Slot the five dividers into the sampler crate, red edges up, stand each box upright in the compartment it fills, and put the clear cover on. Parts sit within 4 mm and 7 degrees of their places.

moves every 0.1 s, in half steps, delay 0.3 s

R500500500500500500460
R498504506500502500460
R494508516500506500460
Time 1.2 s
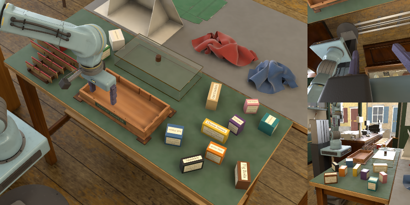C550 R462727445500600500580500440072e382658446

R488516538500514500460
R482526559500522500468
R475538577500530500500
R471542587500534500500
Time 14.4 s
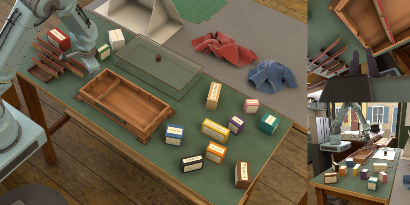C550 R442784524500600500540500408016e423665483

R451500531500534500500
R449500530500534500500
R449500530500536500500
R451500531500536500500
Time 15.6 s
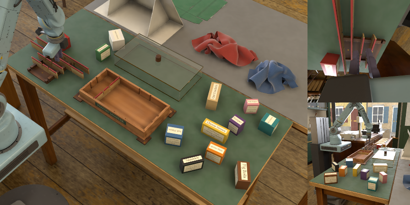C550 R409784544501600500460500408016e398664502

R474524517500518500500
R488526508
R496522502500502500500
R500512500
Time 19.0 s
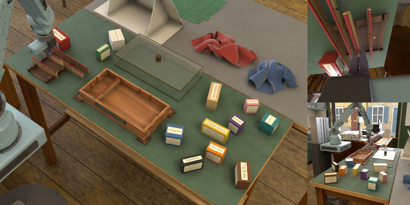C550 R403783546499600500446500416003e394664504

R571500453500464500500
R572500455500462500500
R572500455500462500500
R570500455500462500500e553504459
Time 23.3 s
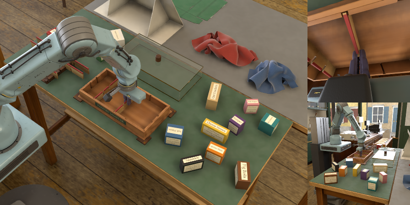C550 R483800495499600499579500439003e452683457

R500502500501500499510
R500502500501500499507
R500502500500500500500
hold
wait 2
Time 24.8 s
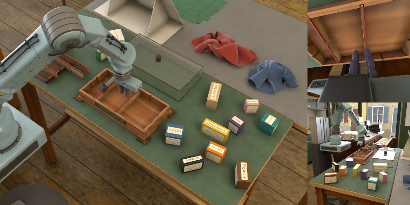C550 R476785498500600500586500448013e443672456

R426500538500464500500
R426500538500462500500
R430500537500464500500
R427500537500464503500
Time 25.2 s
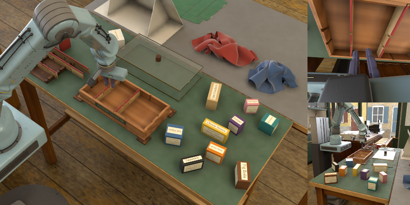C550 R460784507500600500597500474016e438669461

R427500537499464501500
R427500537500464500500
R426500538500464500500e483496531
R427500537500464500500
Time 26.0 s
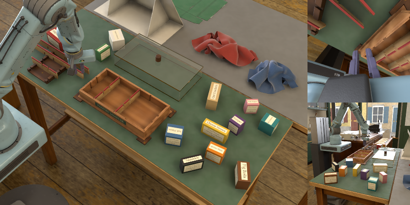C550 R428784523500600500596500528016e429666476

R427500537500464500500
R427500537500464500500
R429502538500464500500e485512541
R431506535501466501500
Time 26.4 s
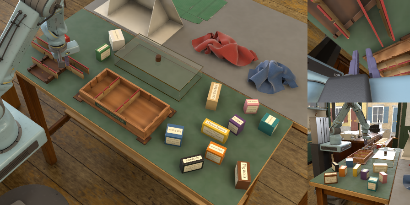C550 R412784531500600500584500554016e424666485

R438510531501468501500
R448518526500474500500
R463526521500482500500
R484526509
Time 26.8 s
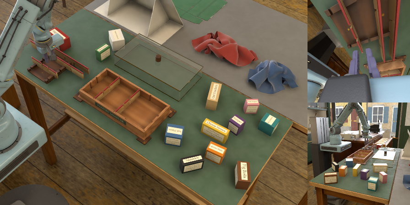C550 R397785538500600500568500573016e420669494

R494524500500498500500
R499514499
hold
hold
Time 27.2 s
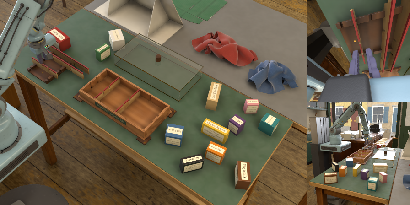C550 R392791541500600500561500579016e418673501

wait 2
R501510501
R503522503
R502530504500498503500
R502532504
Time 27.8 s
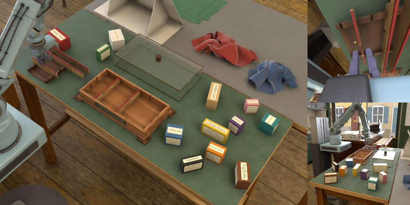C550 R392792541500600500562500579016e418674502

R501526501500500500500
R501518501
R500508500
hold
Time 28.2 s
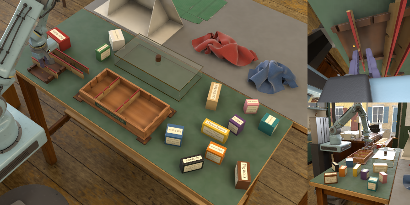C550 R393798541499600500561501579016e419678506

R500500500
R500500500500500500484
hold
hold
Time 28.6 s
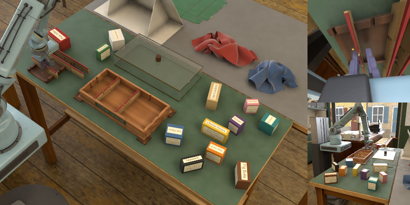C550 R393800541499600500561501579016e419679507

hold
hold
hold
hold
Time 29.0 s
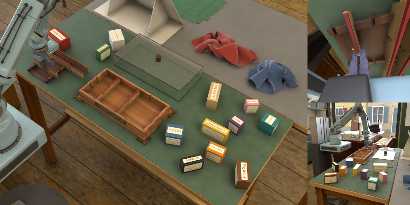C550 R393800541499600500561501579003e419679507

hold
R500486500
R500468500
R500448500
R503438500
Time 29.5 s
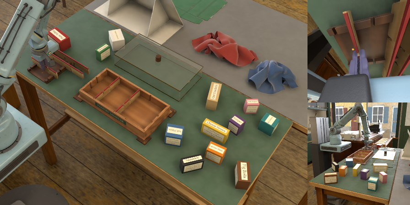C550 R393798542499600500561501579003e419678506

R516438491500506500500e512466444
R536448481499516501500e518470441
R560468468499526501500e519474439
R577484459500534500500e523480441
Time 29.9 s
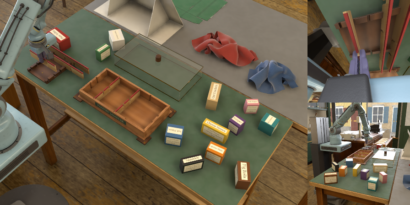C550 R394786541499600500563500578003e419671497

R584496454500538500500
R587500454500538500500
R585502453500538500500
R585500453500538500500
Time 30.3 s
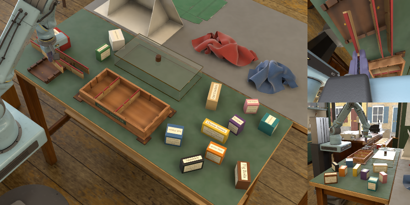C550 R412782531499600500581501558003e424666484

R586500451500538500500
R587500454500538500500
R585500455499538499500
R587500454499538499500e524506455
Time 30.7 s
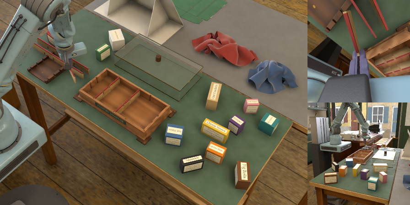C550 R428782522498600501593501536003e429665473

R585502453500538500500
R585502453500538500500
R585500455499536499500
R585500455499536499500
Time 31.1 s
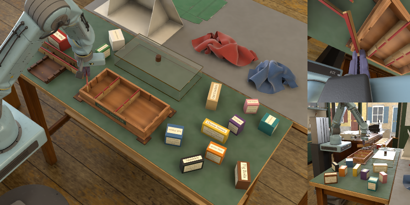C550 R450782511499600501600501504003e435666463

R585500453500538500500
R585500453500538500500
R587500454500538500500e525520466
R587502454500538500500e526524467
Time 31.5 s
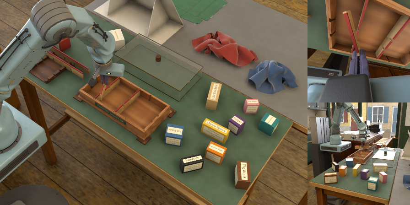C550 R466782502499600500598501479003e439669456

R582502456499536499500e524522476
R574506459499534499500
R562516467500528500500
R547524475500520500500
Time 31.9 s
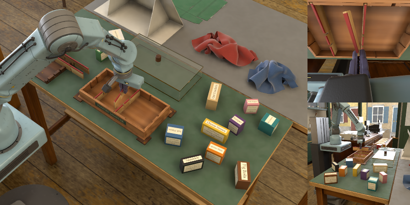C550 R486782491499600500586501450003e445674449

R525526487501510499500
R507524495500504497500
R500516497
R499506501500500500500
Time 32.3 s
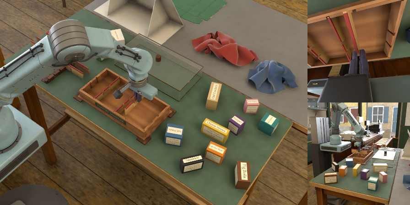C550 R495787487499600501580501440003e450679447

hold
hold
R501498501
hold
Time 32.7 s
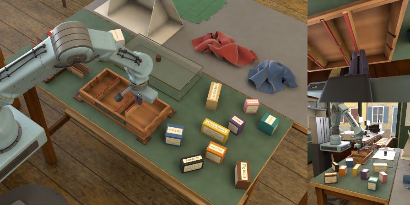C550 R494789486500600500579501439003e451680448

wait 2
R499502499
R500504497
R500506497
R500508497
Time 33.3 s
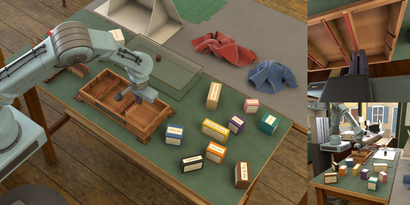C550 R495789487500600501579501439003e451680448

R499512499
R500516500
R500520500
R500524500
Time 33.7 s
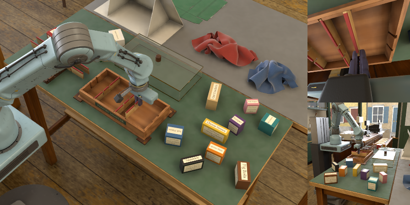C550 R494791486500600501579501439003e451681448

R500526500
R500524500
R500522500
R500520500
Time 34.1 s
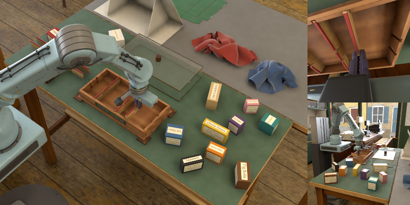C550 R494796486500600501579501439003e453684449

hold
R500502500
hold
hold
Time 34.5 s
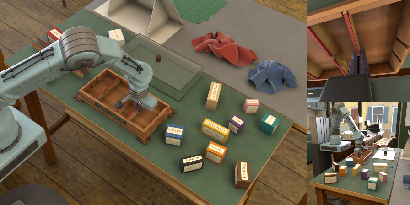C550 R494799486500600501579501439003e455686450

hold
R500500500500500500510
R500500500500500500507
hold
hold
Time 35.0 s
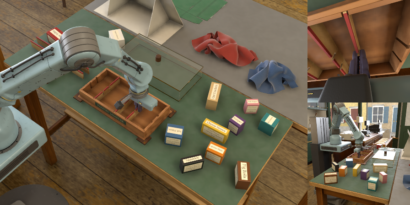C550 R494799486500600500579500439005e455686450

hold
hold
R499486501
R497468503
R493446505500502500500
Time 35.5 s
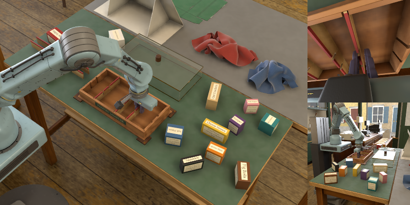C550 R494799486500600500579501439013e455686450

R489436509500506500500
R472446526500518500500e468462506
R454466542500528500500e470468524
R445482553500532500500
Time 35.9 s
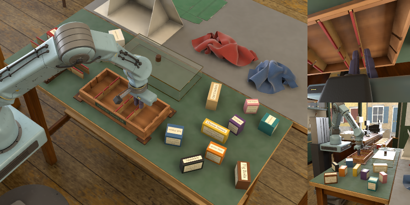C550 R493789487500600501578500437013e450679449

R440492559500534500503
R438500557500536500500
R438500557501538501500
R440500556500536503500
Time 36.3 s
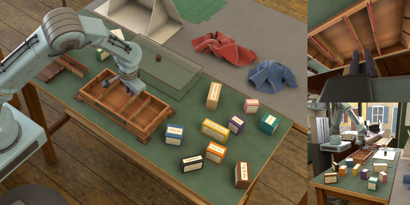C550 R482784498500600500561500421015e443673457

R438500557500536500500
R437500559500536500500
R438500557500536500500
R441500554500536500500
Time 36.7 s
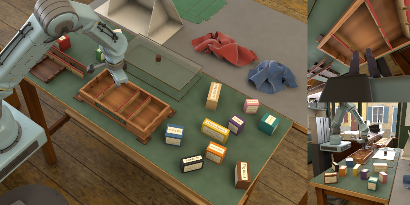C550 R466784512500600501534501406016e436669469

R440500559500536500500
R438500557499536501500
R438500557499536501500e466498544
R438500557500536500500
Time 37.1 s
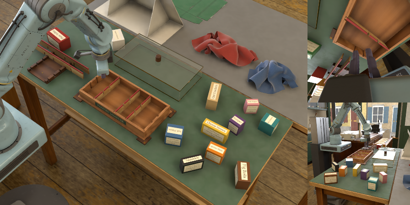C550 R453784524500600500507500400016e428667481

R440500556500536500500
R438500557501536501500
R440500556501536501500
R438500557500536500500
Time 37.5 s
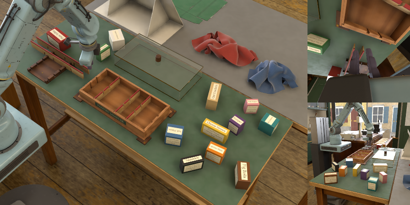C550 R442784535500600500483500402016e419667491

R440500556500536500500
R442504553500534500500
R449510548500532500500
R460520539500524500500
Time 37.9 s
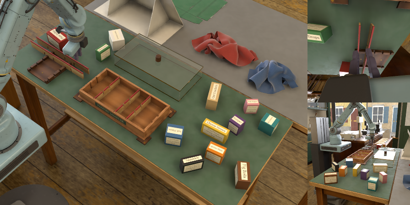C550 R426784549500600500453500412016e409668501

R470526527500516500500
R485526514501508501500
R495524503
R500514500500500500500
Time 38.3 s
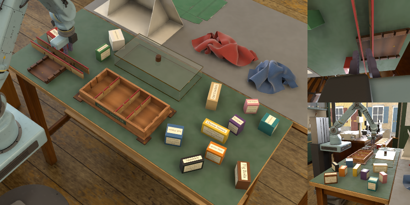C550 R419788556500600500440500420016e402671509

hold
hold
hold
hold
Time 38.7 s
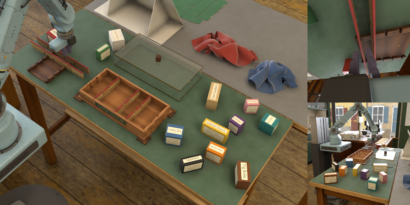C550 R418791557500600500439500421016e402673512

R499512499
R496522499
R496530499e511518512
R497534497
R498530496
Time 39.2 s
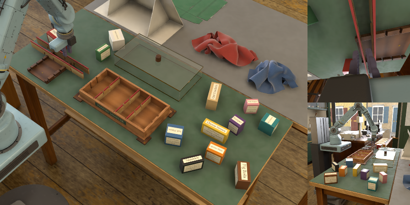C550 R418793556500600500439500421016e403675513

R499520499
R500508500
R500502500
hold
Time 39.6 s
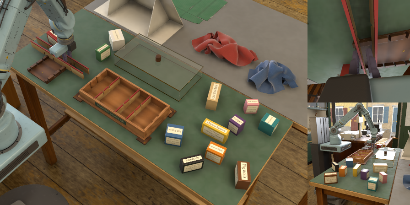C550 R417800556500600500439500421016e404678515

R500500500500500500484
hold
hold
hold
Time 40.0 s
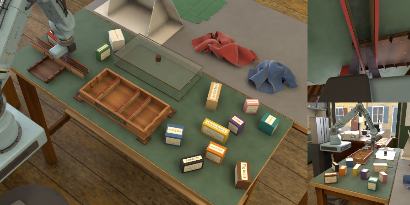C550 R417800556500600500439500421016e404678516

hold
hold
hold
hold
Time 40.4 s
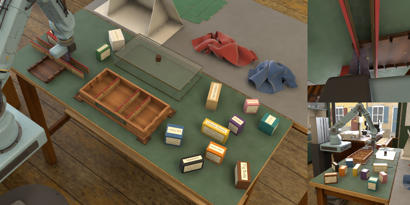C550 R417800556500600500439500421003e404678516

R500486500
R500468500
R499448499
R503438497
R520438483
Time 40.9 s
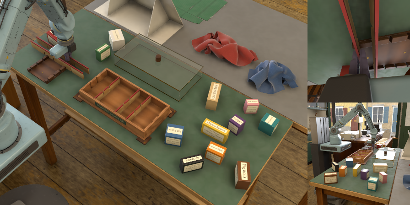C550 R417796556500600500439500421003e404676514

R541446466
R561466447
R574486435
R581498433
